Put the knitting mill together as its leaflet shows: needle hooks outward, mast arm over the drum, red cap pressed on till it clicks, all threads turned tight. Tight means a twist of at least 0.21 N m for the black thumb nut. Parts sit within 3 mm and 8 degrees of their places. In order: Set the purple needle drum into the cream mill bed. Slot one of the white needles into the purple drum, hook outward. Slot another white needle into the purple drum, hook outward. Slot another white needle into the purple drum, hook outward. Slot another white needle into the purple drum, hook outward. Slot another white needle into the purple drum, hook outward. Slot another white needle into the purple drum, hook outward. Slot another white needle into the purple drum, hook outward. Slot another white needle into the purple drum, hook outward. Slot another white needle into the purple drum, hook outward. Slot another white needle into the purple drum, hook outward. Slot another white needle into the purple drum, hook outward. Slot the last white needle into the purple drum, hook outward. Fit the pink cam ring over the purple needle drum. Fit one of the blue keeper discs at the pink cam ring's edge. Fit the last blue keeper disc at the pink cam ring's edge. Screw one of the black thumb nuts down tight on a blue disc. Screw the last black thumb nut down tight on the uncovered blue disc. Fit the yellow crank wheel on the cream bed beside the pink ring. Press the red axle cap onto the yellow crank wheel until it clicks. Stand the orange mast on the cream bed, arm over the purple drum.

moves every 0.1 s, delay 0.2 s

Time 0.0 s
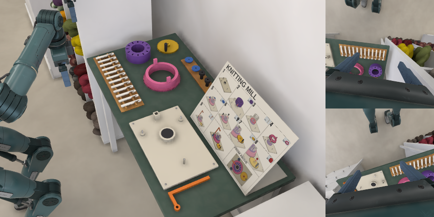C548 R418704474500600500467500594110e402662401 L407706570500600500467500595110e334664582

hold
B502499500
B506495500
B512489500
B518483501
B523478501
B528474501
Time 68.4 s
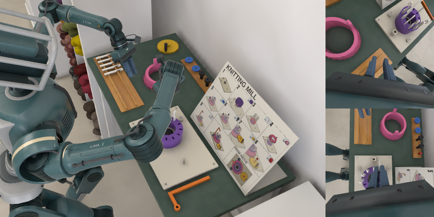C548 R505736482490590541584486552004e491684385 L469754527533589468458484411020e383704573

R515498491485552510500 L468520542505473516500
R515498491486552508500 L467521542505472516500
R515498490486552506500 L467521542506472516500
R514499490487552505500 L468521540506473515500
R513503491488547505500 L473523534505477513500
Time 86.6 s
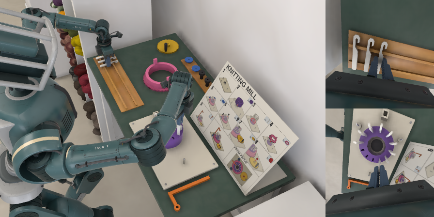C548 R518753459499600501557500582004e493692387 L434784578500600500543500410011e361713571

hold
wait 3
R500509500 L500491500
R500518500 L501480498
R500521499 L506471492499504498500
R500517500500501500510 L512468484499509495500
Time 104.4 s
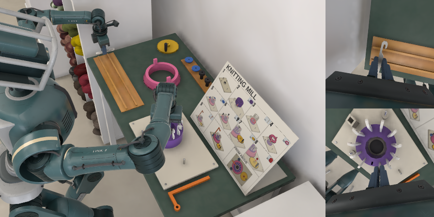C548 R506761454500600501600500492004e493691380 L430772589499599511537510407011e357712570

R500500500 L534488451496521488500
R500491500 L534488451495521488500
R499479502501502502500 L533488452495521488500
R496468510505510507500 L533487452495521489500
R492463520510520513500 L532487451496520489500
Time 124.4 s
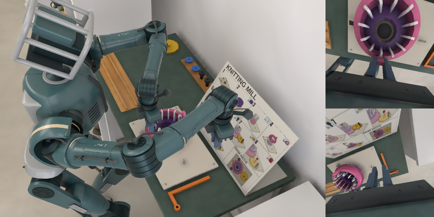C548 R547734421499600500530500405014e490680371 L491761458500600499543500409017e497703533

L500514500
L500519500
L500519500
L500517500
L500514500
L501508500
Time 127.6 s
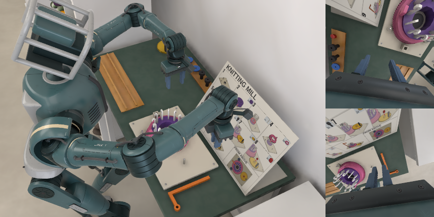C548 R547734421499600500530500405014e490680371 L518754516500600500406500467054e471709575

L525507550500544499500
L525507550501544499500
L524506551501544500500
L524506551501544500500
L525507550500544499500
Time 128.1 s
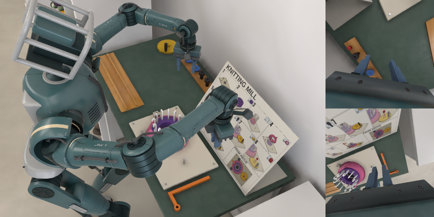C548 R547734421499600500530500405014e490680371 L530757540500600500407500536054e467711578

L524509548500542499500
L520517540501535499500
L515526529501526499500
L509528516501515499500
L504522505
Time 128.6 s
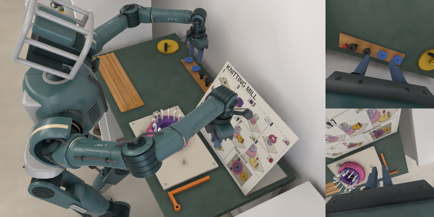C548 R547734421499600500530500405014e490680371 L542762565500600499455500589054e468713577

L501512500
L501504499500500500500
hold
hold
hold
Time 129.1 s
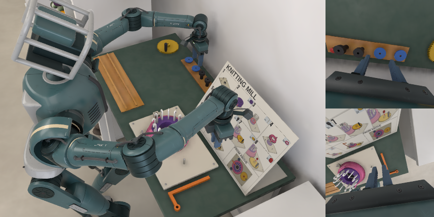C548 R547734421499600500530500405014e490680371 L544772569500600500467500594054e470716576

L498507499
L497515498e497501502
L498522499
L500522500
L500520500
L500515500
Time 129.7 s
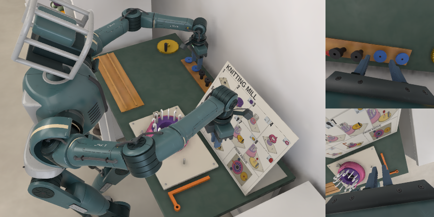C548 R547734421499600500530500405014e490680371 L544778569500600500467500594054e469718576

L500509500
hold
L500500500
L500499500500500500460
L500500500500500500460
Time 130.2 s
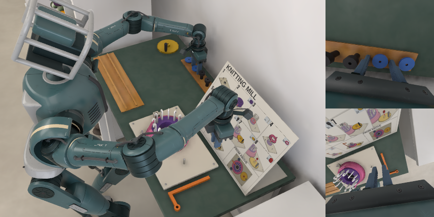C548 R547734421499600500530500405014e490680371 L544784569500600500467500595054e470719576

L500500500500500500460
L500500500500500500460
L500500500500500500490
L500500500500500500490
L500500500500500500490
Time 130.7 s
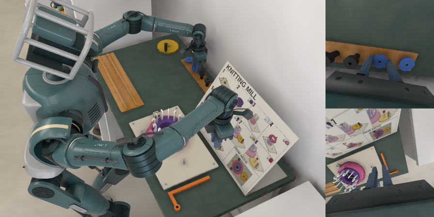C548 R547734421499600500530500405014e490680371 L544784569500600500467500595040e470719576

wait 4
L500489500
L499477498
L497468490500498500500
L494467479500496500500
L491476464500492500500
L488487453500489501500
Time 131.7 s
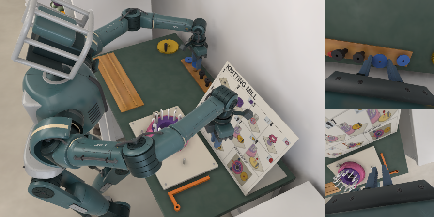C548 R547734421499600500530500405014e490680371 L543774566500600500465500594040e469717577

L486494447500488501500
L486495446500488500500
L486495446499488500500
L486494446499488501500
L486495446499488501500
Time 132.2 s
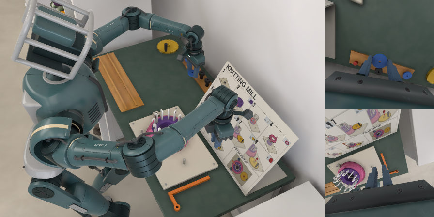C548 R547734421499600500530500405014e490680371 L536768541501600501448500585040e470714576

L486495446500488500500e517495485
L486495447500488500500
L486494446500488500500
L486494446499488500500
L486495448499488500500
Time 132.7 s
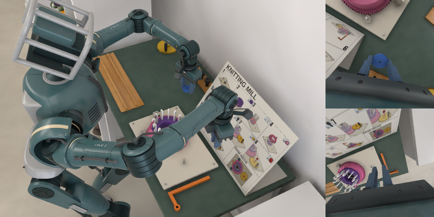C548 R547734421499600500530500405014e490680371 L529765513500600501431500572040e478713569

L488501454499489500500
L490508462500491500500
L494514477
L497516490500498500500
L499512498
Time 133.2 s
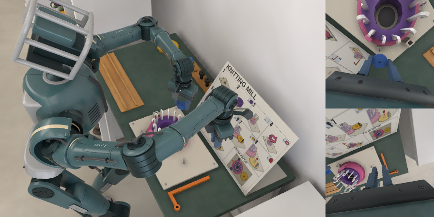C548 R547734421499600500530500405014e490680371 L523765489500600500418500558040e488714556

hold
hold
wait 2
L501506500
L501513500
L500517500
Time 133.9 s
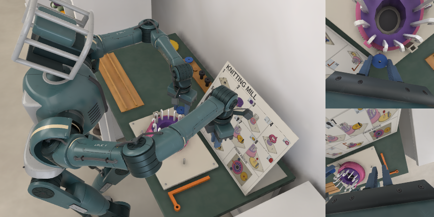C548 R547734421499600500530500405014e490680371 L522769488500600500418500557040e488716554

L500517500
L500514500
L500510500
L501507500
L500506500
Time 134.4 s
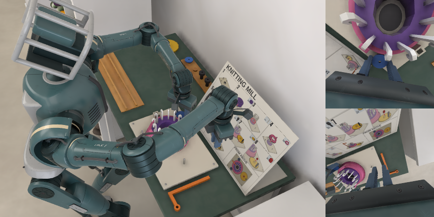C548 R547734421499600500530500405014e490680371 L522777488500600500418500557040e488720554

hold
hold
hold
L500506500
L500511500
L500510500
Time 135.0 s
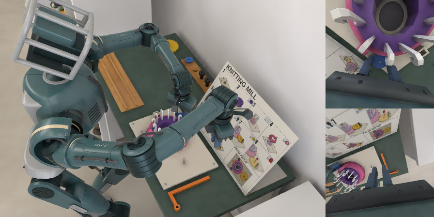C548 R547734421499600500530500405014e490680371 L522779488500600500418500557040e488721554

hold
hold
L500500500500500500510
hold
hold
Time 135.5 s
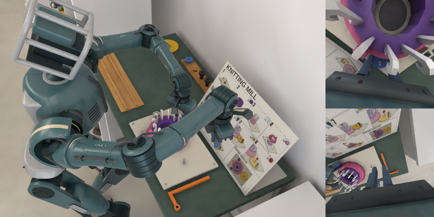C548 R547734421499600500530500405014e490680371 L522782488500600500418500557040e488722554

hold
L500498501
L500490502
L501480506500501500504
L503477520500502500500
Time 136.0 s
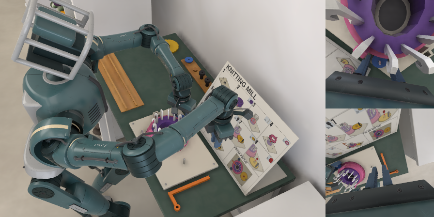C548 R547734421499600500530500405014e490680371 L522782488500600500418500557050e488722554

L505480535500504500500
L507486547500505500500
L507491552500506500500
L508495554500506500500
L508495554500506501500
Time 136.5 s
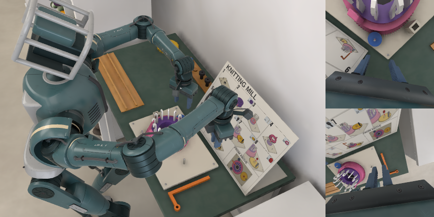C548 R547734421499600500530500405014e490680371 L525772504501600500422500562054e482717563

L508495554500506501500
L508495554500506500500e478492519
L508495554500505499500e480493516
L508494554501505500500
L507494554501506500500
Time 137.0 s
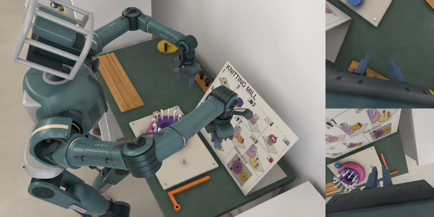C548 R547734421499600500530500405014e490680371 L529769535500600499429501571054e467714578

L508494554500506500500
L508495554500506500500
L508495554501506500500
L508494554501506499500
L508495553500506499500
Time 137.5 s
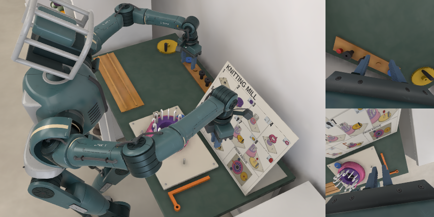C548 R547734421499600500530500405014e490680371 L533767561500600499437500577054e462714581

L507502547500505500500
L505510537501504500500
L504516522
L502517509501501500500
L501512502
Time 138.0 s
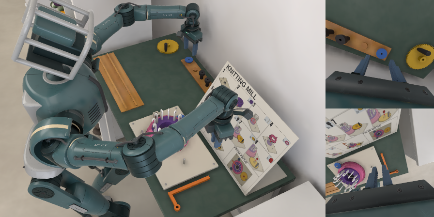C548 R547734421499600500530500405014e490680371 L536768584500600500444500583054e461714582

hold
hold
hold
hold
L498507499
L496514499
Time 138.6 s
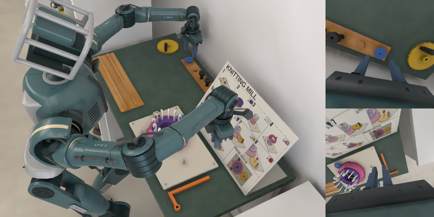C548 R547734421499600500530500405014e490680371 L537772586500600500444500583054e462715581

L497521499
L499522500
L500520500
L500515500
L500508500
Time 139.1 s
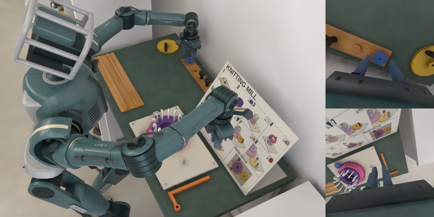C548 R547734421499600500530500405014e490680371 L536781585500600500444500583054e461719581

hold
L500500500
L500500500500500500460
L500500500500500500460
L500500500500500500460
L500500500500500500460
